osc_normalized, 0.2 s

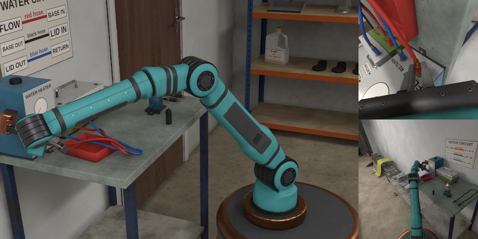R 860 363 55, 22 -81 -54, 20 58 -79, 14. Camera 281 1778 721, 9 -92 -38, -100 -8 -2

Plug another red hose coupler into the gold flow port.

[0.022, -0.008, 0.001, -0.001, -0.009, 0.014, 1.00]
